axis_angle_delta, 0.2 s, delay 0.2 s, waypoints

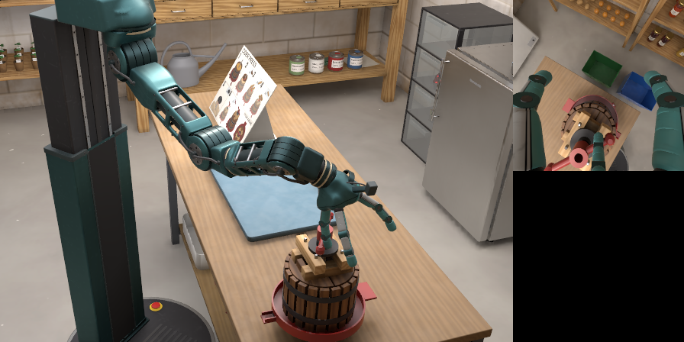R 772 -135 333, 48 -5 -88, -60 -75 -28, 148, tips 0 -84 152, 72 42 152, -71 41 154. Base. Camera 1106 -1163 1143, -42 75 -52, 86 50 2

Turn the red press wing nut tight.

position: -0.5 -0.2 -0.1; rotation: 0.21 0.98 0.00 0.4; thumb: 0.0 0.0 0.1; index: 0.0 0.0 0.0; middle: -0.1 0.0 0.0
base: 0.0 0.0 0.0
